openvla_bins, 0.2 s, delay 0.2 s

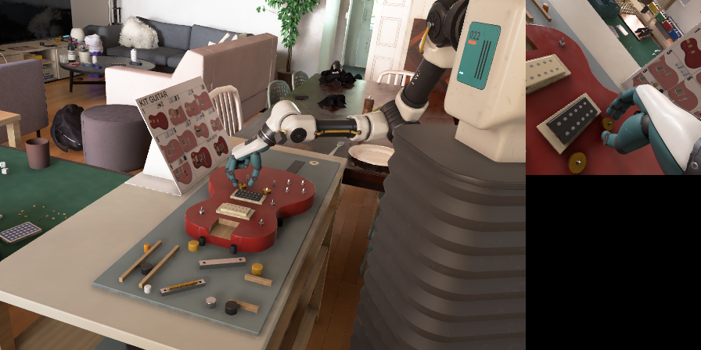R -55 18 1284, -8 91 41, -100 -7 -5, 27, tips 15 26 124, 24 68 125, 6 68 125, -10 39 64, -21 39 58. Base. Camera 604, 9 -91 -40

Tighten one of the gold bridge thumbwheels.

127 128 128 133 75 104 71 128 128 128 128 128 128 128 128 128 128 129 128 128 128 128 128 128 128
